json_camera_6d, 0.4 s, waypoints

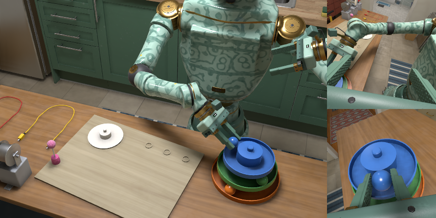R 228 107 1265, 69 73 1, -57 54 -62, 34. L 357 -153 1241, -87 19 46, 25 -64 72, 110. Camera 1043, -1 -76 -65
{"right": {"position": [0.228, 0.107, 1.265], "rotation": [0.450, -0.419, -0.788, -0.571, 0.544, -0.615], "gripper": 0.034}, "left": {"position": [0.357, -0.153, 1.241], "rotation": [-0.434, -0.743, -0.510, 0.249, -0.643, 0.725], "gripper": 0.110}}

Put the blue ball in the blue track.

{"right": {"position": [0.228, 0.122, 1.278], "rotation": [0.450, -0.418, -0.789, -0.572, 0.544, -0.615], "gripper": 0.024}, "left": {"position": [0.357, -0.153, 1.241], "rotation": [-0.433, -0.743, -0.510, 0.249, -0.642, 0.725], "gripper": 0.110}}
